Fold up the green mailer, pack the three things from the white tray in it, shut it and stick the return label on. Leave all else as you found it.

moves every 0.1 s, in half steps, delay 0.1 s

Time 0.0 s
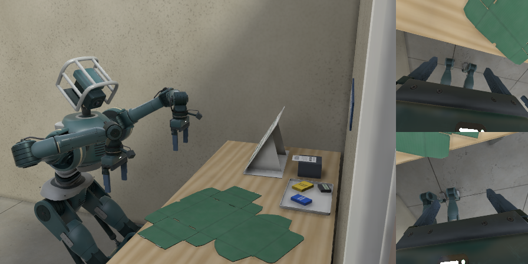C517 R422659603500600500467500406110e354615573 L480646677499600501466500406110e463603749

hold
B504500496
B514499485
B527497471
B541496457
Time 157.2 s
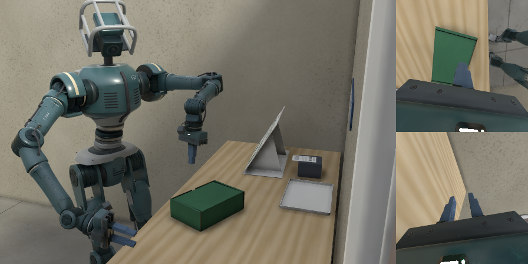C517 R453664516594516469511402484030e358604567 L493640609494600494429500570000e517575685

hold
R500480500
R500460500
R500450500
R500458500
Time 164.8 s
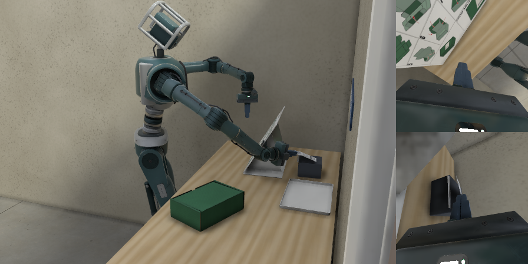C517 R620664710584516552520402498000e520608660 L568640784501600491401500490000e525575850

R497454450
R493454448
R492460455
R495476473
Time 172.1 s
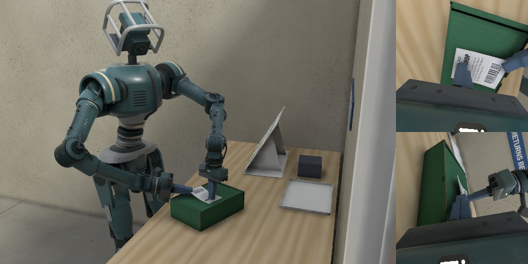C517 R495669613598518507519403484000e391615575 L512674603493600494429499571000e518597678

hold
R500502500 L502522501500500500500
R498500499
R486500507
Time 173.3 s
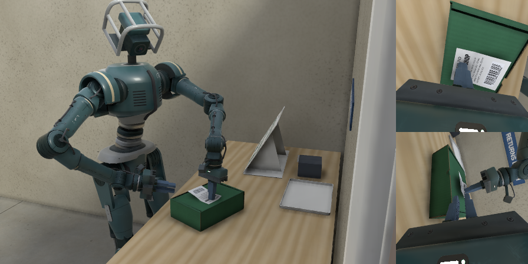C517 R476665610598518507519403485014e375607574 L512675603494600494429500571000e518597678

hold
hold
hold
hold
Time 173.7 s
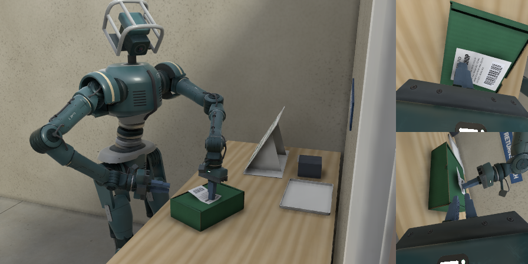C517 R473664607598518507519403485014e372603574 L512675603494600494429500571000e518597678

hold
hold
R503502497
R506502496
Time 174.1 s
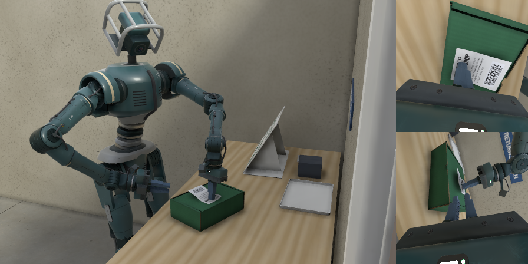C517 R473664607598518507519403485014e372603574 L512675603494600494429500571000e518597678

hold
hold
hold
L498504499
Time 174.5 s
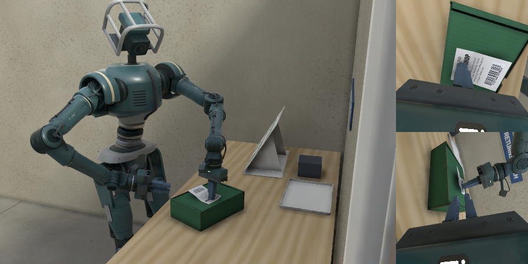C517 R473664607598518507519403485014e372603574 L512675603494600494429500571000e518597678

L493490501
L481486513
L473492525
L479512521
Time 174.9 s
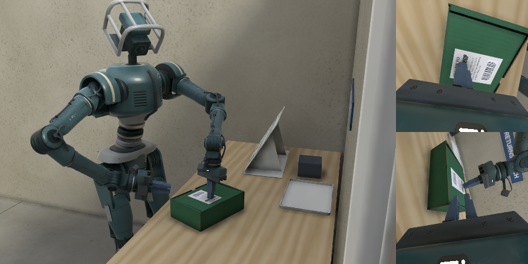C517 R474664606598518507519403484014e372603574 L510673604494600494429500571000e520596679

L491526509e499506502
L497522501
L500514500
L497500501
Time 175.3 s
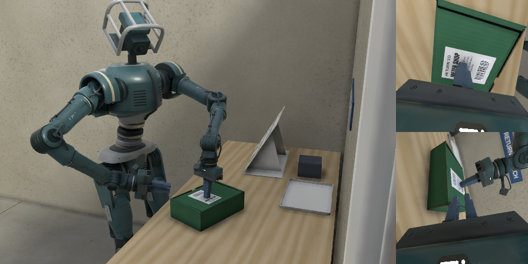C517 R473664607598518507519403485014e372603574 L507675606494600494429500571000e521596680

R501502498 L493488506
L484486515
L478496523
L483514518
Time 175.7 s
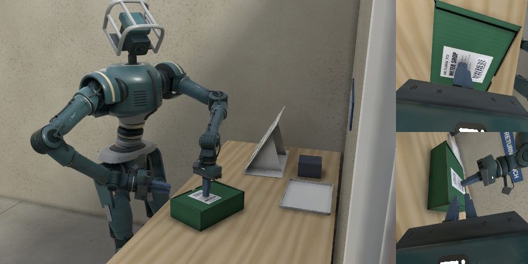C517 R474664606598518507519403484014e372603574 L506673608494600494429500571000e523595682

L492526507
L500520500
L500514500
L499500502
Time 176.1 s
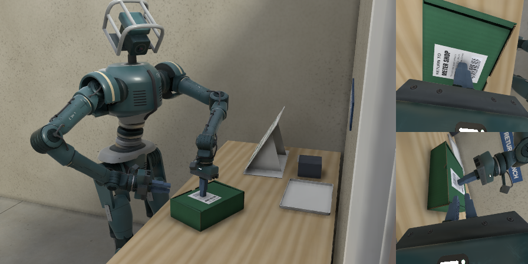C517 R473664607598518507519403485014e372603574 L504675610494600494429500571000e524596683

L496488505
L485486513
L477496522e511490510
L484514517e505500504
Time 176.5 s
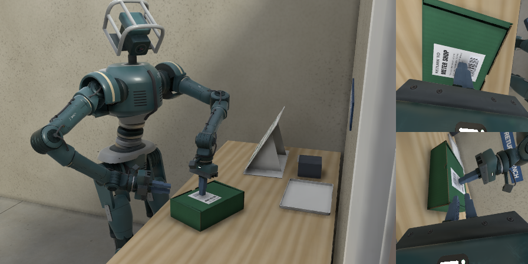C517 R474664606598518507519403484014e372603574 L502673611494600494429500571000e525595684

L493526506e497512501
L500522500e496508498
Re506496496 L499512502e498506499
L497500501e500502500
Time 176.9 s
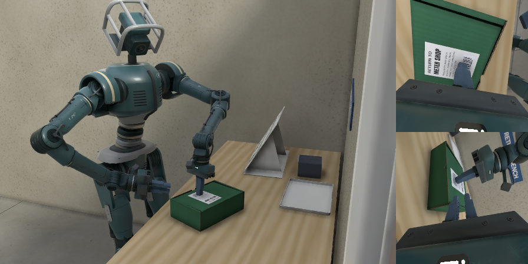C517 R473664607598518507519403485014e372603574 L500675614494600493429500571000e526594684

L493488506e505494504
L484486515e509490509
L478494523e511492510
L484516517
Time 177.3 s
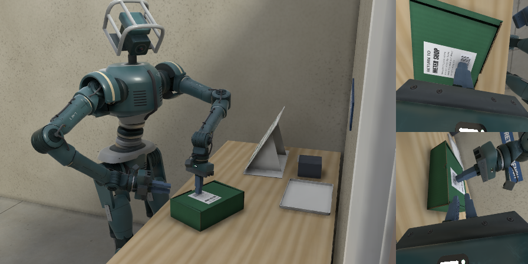C517 R474664606598518507519403485014e373603574 L499673615494600494429500571000e527593685

L493526506
L498520499
hold
hold
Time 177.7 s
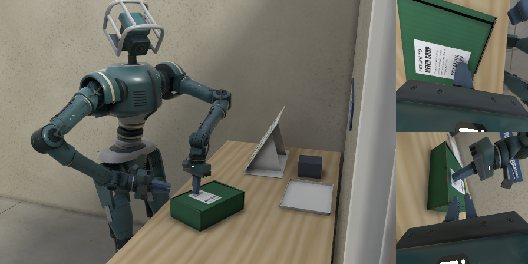C517 R473664607598518507519403485014e373603574 L497675617494600494429500571000e527594686

R476488489502500501540 L499482502
R449474481502500501540 L501450507500500500540
R434466476500500500540 L513426528500500500540
R435466479498500499532 L530428558500500500540
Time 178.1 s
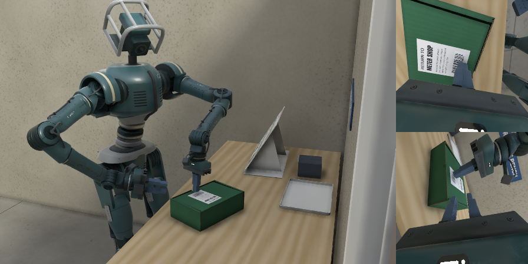C517 R469661605598519507520403484028e368599574 L497671618494600494429500571003e528592687

R439468479500500500500 L547442584499500502540e557450586
R447472480 L553452599499500502539
R466482487 L555456609
L554458607
